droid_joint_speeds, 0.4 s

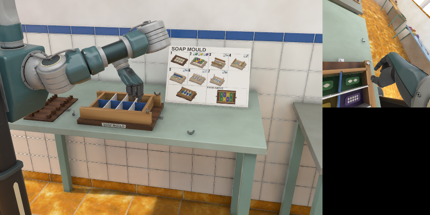R joints 110 39 -120 110 -85 106 -5, 448 -212 132, 1 0 -100, -33 -94 0, 8, tips 14 30 124, 15 63 125, 6 44 74, -10 40 66, -21 39 59. Torso joints 705. Base. Camera -636 -881 669, 81 41 -42, 45 -89 -1

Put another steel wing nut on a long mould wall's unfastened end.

[0.07, -0.77, 0.02, 0.02, 0.26, -0.17, 0.16, 0.91, 0.000, 0.000, 0.000, 0.000, 0.000, 0.000, 0.000, 0.000, 0.000, 0.000, 0.000, 0.000, 0.000, 0.000, 0.000, -0.001, 0.000, 0.000, 0.000]
